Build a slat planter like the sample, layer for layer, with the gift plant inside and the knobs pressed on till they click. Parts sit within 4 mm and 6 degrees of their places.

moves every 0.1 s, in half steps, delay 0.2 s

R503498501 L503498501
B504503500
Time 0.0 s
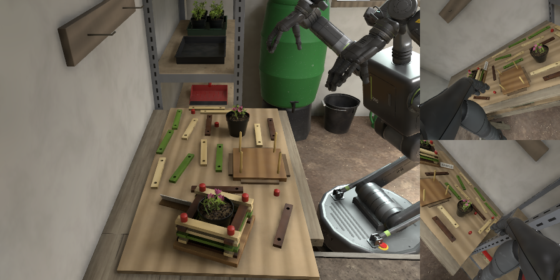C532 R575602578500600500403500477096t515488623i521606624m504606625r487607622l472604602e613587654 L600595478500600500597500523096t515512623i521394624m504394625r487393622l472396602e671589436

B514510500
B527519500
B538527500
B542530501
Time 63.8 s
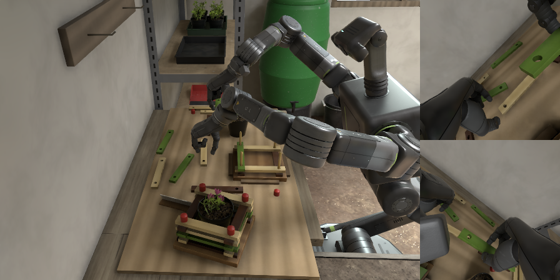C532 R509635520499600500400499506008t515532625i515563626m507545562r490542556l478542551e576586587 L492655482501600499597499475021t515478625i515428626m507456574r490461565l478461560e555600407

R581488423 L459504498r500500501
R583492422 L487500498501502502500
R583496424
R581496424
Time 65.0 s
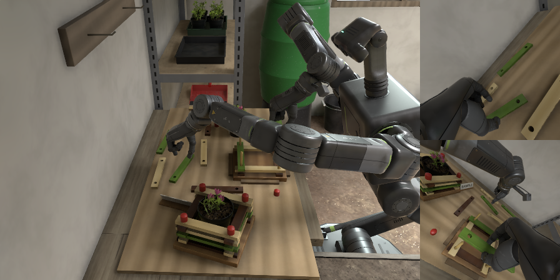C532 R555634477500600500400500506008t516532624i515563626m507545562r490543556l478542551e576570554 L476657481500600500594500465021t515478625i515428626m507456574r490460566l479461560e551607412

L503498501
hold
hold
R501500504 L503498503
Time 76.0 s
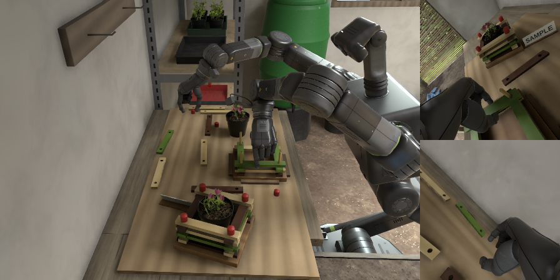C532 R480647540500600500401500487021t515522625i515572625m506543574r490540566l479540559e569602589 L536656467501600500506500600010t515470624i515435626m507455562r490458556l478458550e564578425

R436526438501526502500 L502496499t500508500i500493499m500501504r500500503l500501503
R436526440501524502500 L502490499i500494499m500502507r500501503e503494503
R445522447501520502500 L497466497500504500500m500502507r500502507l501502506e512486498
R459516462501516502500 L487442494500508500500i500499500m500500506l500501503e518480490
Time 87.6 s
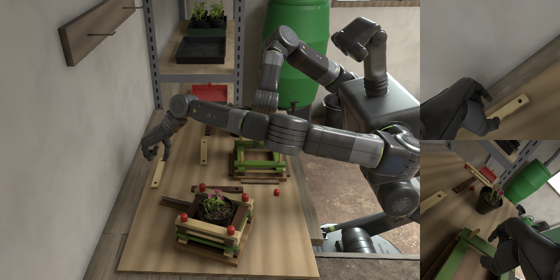C532 R538655496501600499504500600020t515523625i515572626m507543568r490542559l478540554e562585539 L456657475500600500600500494021t515478624i515428625m507457574r490460566l479461559e548608430

R491422558m500500502r500500502e530464549
R485436584m499500502r500500502l500500502e524476568
R483452597l500500502
R483464602m500500502r500500501
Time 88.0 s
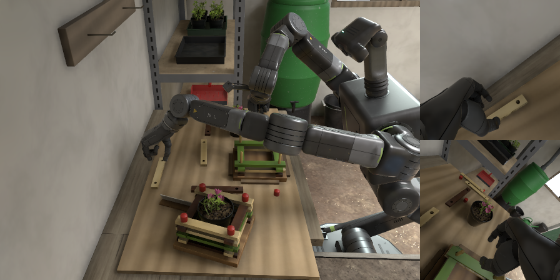C532 R536640505501600499504501600021t515522624i515572626m507543572r490541564l479540557e569576545 L456657475500600500600500494021t515478624i515428625m507457574r490460566l479461559e548609431

R481468602 L504498501
R481476602l500500501
R482486604
R482498606
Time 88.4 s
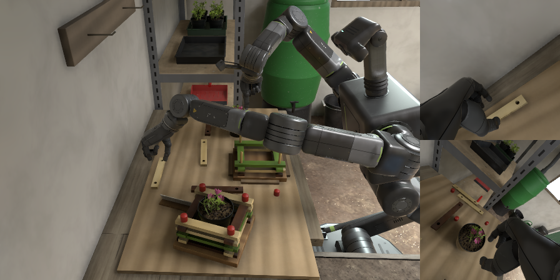C532 R531632527501600499504501600021t515522624i515572626m506543574r490541566l478540558e574574563 L456657475500600500600500494021t515478624i515428625m507457574r490460566l479461559e548609431

R482508606501502502500l501499501
R481518602
R480526600
R482534598
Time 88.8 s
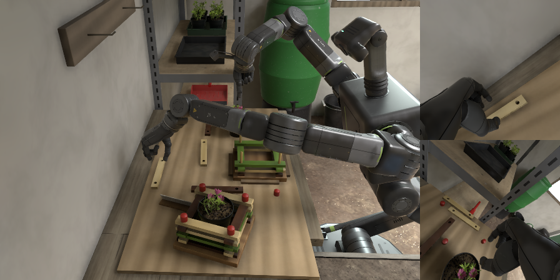C532 R527633550501600499505501600021t515522624i515572626m507543574r490541566l479539560e579578579 L456657475500600500600500494021t515478624i515428625m507457574r490460566l479461559e548609431

R485540595e517532549
R486558579e510534541
R490572561e504538535
R494574536e495534521
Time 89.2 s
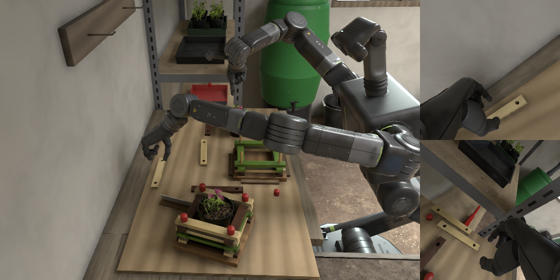C532 R522641571501600499505501600021t515522624i515572626m507543574r490541566l479539560e583585592 L456657476500600500600500494021t515478624i515428625m507457574r490460566l479461559e548609431

R497564516
R501536502
R504510499
R503496497501500502500
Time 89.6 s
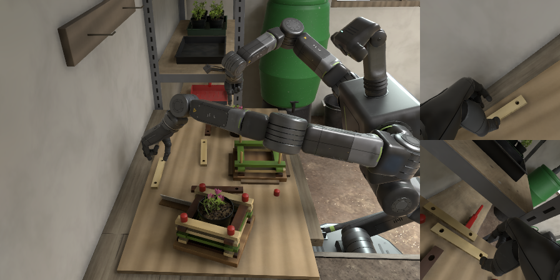C532 R520656578501600499505501600021t515522624i515572626m507543574r490541566l479539560e582592598 L456657476500600500600500494021t515478624i515428625m507457574r490460566l479461559e548609431

R501496497
hold
hold
L502500495
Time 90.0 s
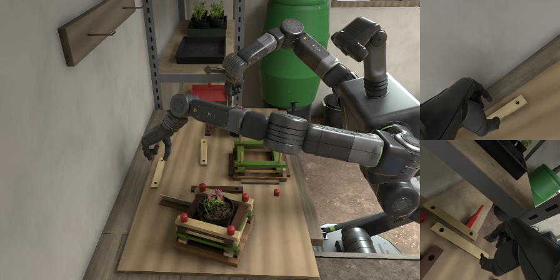C532 R520657578500600499505501600021t515522624i515572626m507543574r490541566l479539560e582593598 L456657475500600500600500494021t515478624i515428625m507457574r490460566l479461559e548609431

R502496495
L502498495
hold
hold
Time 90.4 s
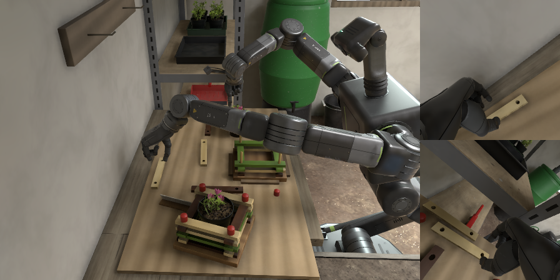C532 R520657578500600499505501600021t515522624i515572626m507543574r490541566l479539560e582593598 L456657475500600500600500494021t515478624i515428625m507457574r490460566l479461559e548609430

hold
R501496497 L504524499t500499500
L504548501500498500500t501494499i501505499r500500499
L504556499t500498500i500501500r499500500
L503542497t500497500i500503500
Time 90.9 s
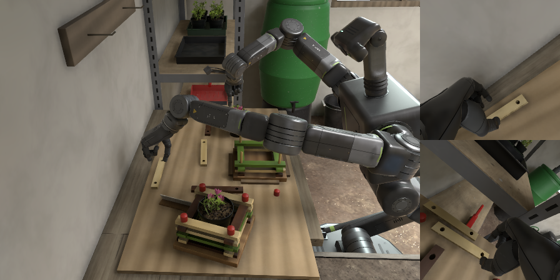C532 R520657578500600499505501600021t515522624i515572626m507543574r490541566l479539560e582592598 L456657475500600500600500494021t515478624i515428625m507457574r490460566l479461559e548610430

L504524499t500492499i500508499m500499498r500500498l500499498
Lt500499500i499500500m499499500r500500501l500499500
Lt500502500r500500501l500500501
L501502497t500505501m500500502
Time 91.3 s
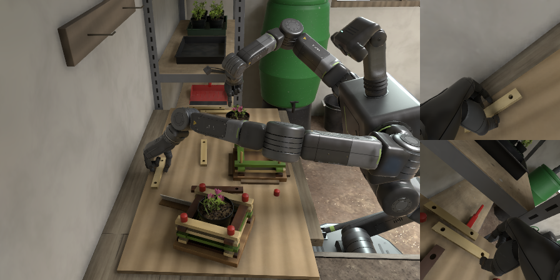C532 R520657578500600499505501600021t515522624i515572626m507543574r490541566l479539560e582592598 L456668475500600500600500495015t515474624i516433625m507457573r490460565l479461559e547614429

Lt500500501i500501501
L503500497t500497501i500503501
L503498497t500496500i500504500
Lt500494500i500507500
